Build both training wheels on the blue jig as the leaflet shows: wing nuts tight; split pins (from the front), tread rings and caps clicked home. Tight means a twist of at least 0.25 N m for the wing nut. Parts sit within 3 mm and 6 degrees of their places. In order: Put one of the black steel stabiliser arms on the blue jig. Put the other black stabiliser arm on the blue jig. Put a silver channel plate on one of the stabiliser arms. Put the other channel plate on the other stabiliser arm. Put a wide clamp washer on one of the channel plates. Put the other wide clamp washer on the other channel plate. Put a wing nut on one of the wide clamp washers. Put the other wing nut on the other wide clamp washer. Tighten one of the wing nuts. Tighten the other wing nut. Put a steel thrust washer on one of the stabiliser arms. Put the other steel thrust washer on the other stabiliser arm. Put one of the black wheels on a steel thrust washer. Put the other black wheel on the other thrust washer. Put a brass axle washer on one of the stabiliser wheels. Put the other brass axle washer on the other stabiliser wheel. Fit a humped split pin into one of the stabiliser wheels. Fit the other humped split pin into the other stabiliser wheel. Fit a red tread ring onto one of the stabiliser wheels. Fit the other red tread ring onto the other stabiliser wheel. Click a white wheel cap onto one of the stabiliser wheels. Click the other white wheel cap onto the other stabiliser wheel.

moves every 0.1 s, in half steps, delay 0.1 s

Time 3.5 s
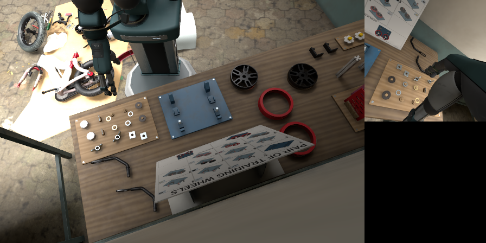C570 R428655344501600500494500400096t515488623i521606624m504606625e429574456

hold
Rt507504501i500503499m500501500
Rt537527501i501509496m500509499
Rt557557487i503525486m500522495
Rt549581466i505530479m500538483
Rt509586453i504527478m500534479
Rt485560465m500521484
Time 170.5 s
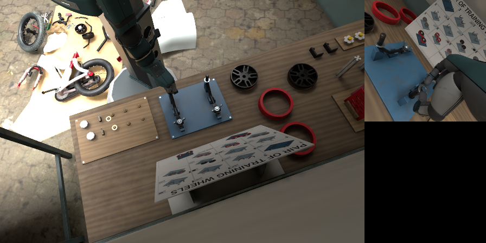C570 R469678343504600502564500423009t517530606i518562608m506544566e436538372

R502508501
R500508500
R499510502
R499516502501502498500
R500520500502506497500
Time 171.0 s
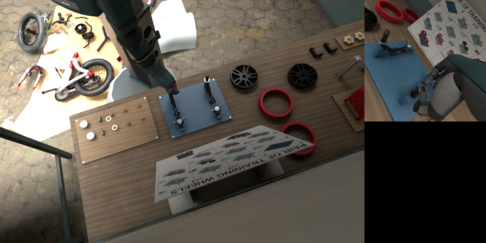C570 R470680343503600500566498425009t517530606i518562608m506544566e438540372

R498528499505508496500t500501499m500500501
R498536499506512494500t501502499i501496498m501500500
R497530501506510494500t500501500i500498499m500500499
Rt499500500i500499500m500500499
R500504500t499497500i500502500
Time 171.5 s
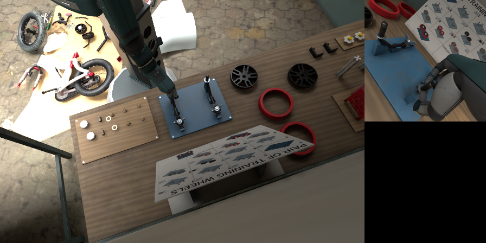C570 R470687344507600504560499420008t517530606i518562608m506544565e440547369

R500500500t499495500i499505500
Rt500495500i499507500m500500502
Rm500501504
Rm500501506
Rm500499508
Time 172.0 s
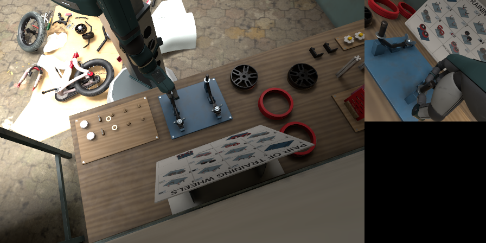C570 R470687344507600504560499420018t517524606i517569608m506545568e440548368

Rm500499507
Rm500499506
Rm500500501
Rm500500499
Rm500500498
R498482499
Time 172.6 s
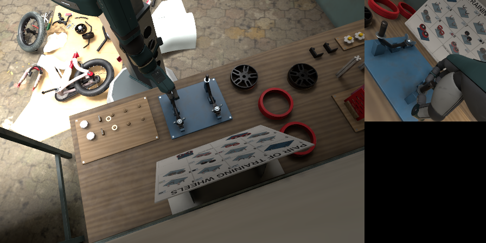C570 R470687344507600504560499420017t517524606i517569608m506544575e440548368

R500450500m500500499
R499442502
R499466502500500500500
hold
hold
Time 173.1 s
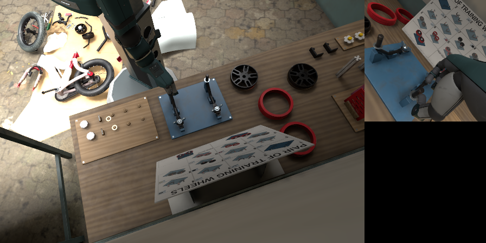C570 R470678344507600504560499420017t517524606i517569608m506544574e437539372

hold
hold
hold
Rt501498504i499504505
Rt501489513i498515514
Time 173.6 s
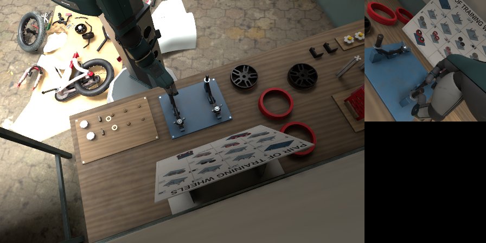C570 R470679344507600504560499420018t517524606i517569608m506544574e437540372

Rt501476517i498528515
Rt499470512i500529508
Rt500476504
Rt498487499i501507499
Ri500502500
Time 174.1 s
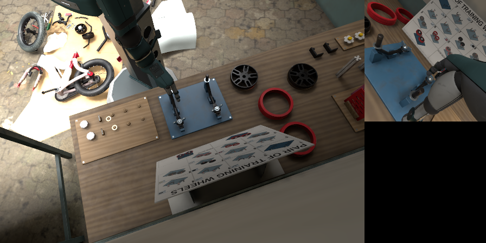C570 R470679344507600504560499420069t517491624i515604624m506544574e437540372

Rt498498499
hold
R496496500t499505501i500490502
R483478497498498503500t500517502i500488502
R466460494496496507500t500516501i500486501
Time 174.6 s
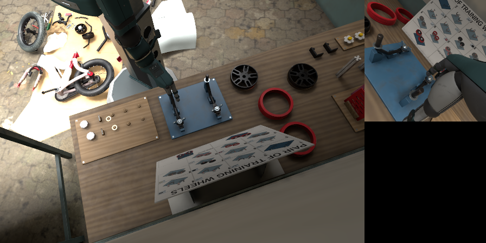C570 R469678344507600504560499420066t515491624i515599625m506544574e437539372

R458448492495494509500t500512500i500489500
R460452493495494509500t500509500i500490500
R475470495496496507500t500510500i500491500m500500499
R489490498t500504500i500497500m500499500
Rt500511499i500490499m500500499
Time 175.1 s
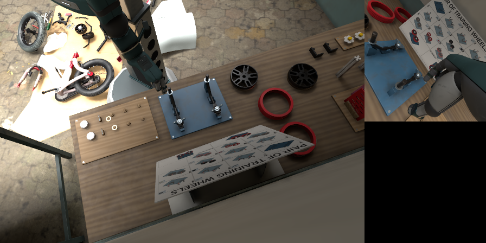C570 R461668342500600500563500423036t515512625i515582626m506544574e429529375

Rt500499500i500501500m500500501
Ri500503500
B500500494
B500500484
B500500471
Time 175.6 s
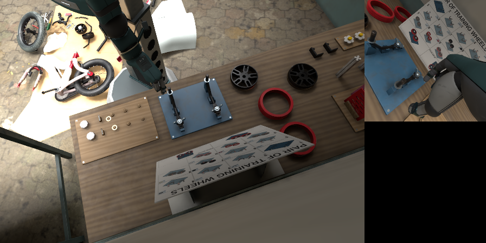C570 R460668341500600500563500422036t515512625i515582626m506544575e428529375

R498500499 B500500460
R498500499 B500500449
R498500499 B500500440
B500500433
R498498499 B500500427
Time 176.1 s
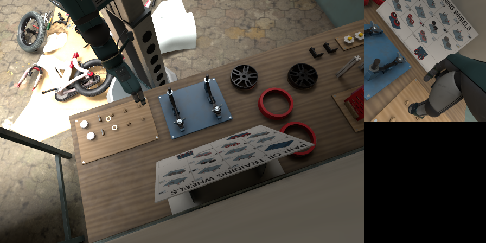C570 R442668332500600500548500412037t515511625i515583625m506544575e418529371

B500500422
B500500419
B500500418
B500500420
B500500423
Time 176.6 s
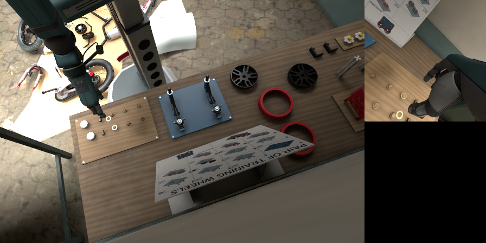C570 R410668323500600500521500402037t515511625i515583625m506544575e399529367

B500500427
B500500433
B500500441
B500500451
B500500462
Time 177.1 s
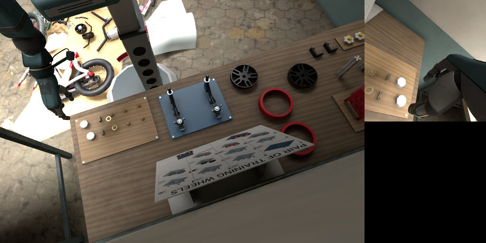C570 R382668323500600500497500400037t515511625i515583625m506544575e381529369

R500500500 B500500473
R502500500 B500500485
B499500495
B495500501
B488500502
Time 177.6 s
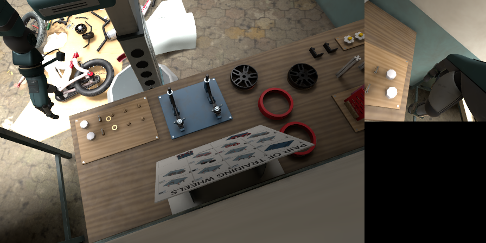C570 R375668324500600500490500400037t515511625i515583625m506544575e376529370

R502500501 B480500503
B473500504
B467500505
B460500505
B454500506
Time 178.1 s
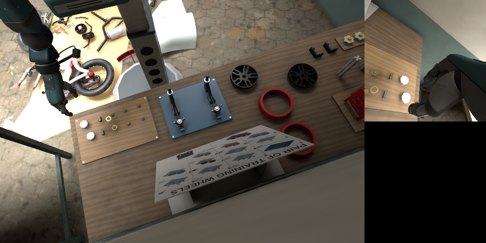C570 R389668327500600500491500400037t515511625i515583625m506544575e387529372

B449500506
B444500507
B439499508
B435499509
B432499507
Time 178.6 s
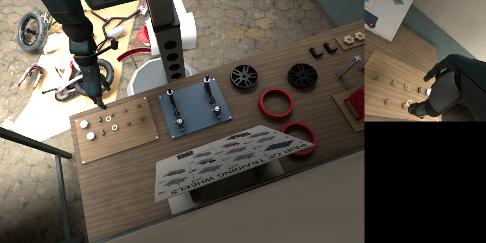C570 R420668332500600500494500400037t515511625i515583625m506544575e415529378

B429500506
B427500508
B425499509
B424499510
B424499508
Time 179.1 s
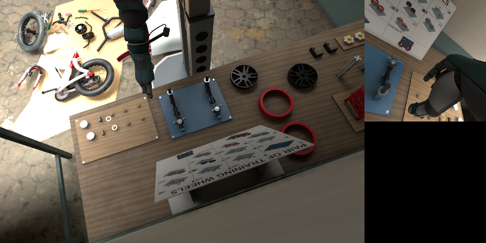C570 R460668341500600500497500400037t515511625i515583625m506544575e454529387

B425499508
B426499508
B428499508
B431500508
B435500507
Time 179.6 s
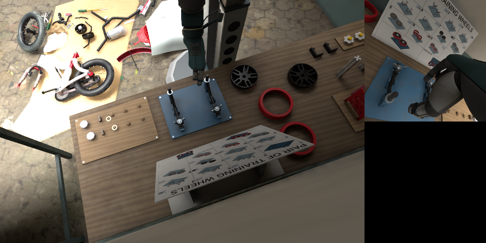C570 R501668352500600500500500400037t515511625i515583625m506544575e493529397

B438500507
B442500508
B447500507
B453500506
B459500505
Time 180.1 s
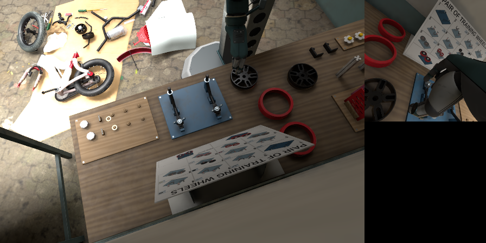C570 R533668361500600500503500400037t515511625i515583625m506544575e525529406

B465500505
B471500504
B478500503
B485500502
B492500501
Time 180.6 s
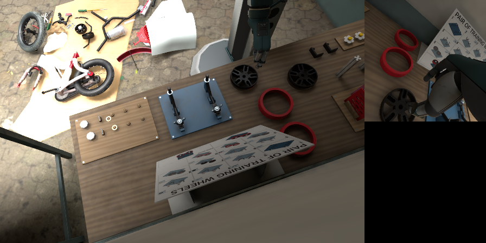C570 R549668366500600500504500400037t515511625i515583625m506544575e543529411

hold
hold
R496506500
R484532498500500502500
R469564496499500506500
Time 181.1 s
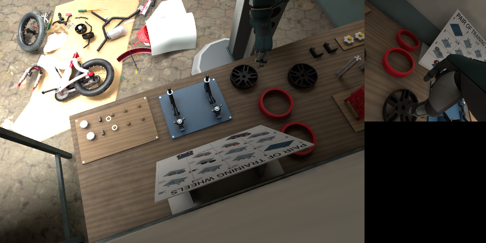C570 R550669366500600500504500400037t515511625i515583625m506544575e545529412

R461580495499500508500
R461578497
R474548499500500504500
hold
hold
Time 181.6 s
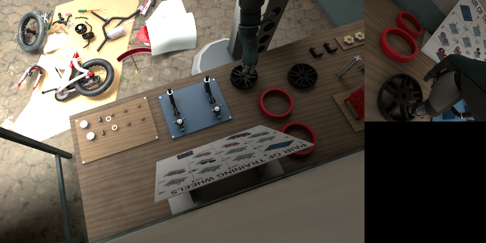C570 R542685365495600500504500400037t515511625i515583625m506544575e540544401

R498500502
R498506500
R496530500
R496554500500502500500
R496558500
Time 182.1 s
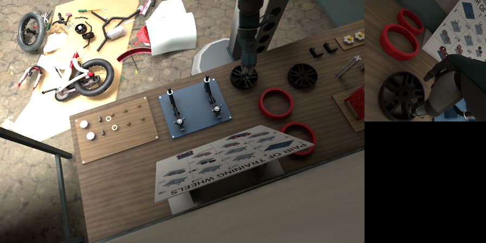C570 R541689365495600500504501400037t515511625i515583625m506544575e540547400

R498550500
R498538502
R500530500
R500518500
R500506500
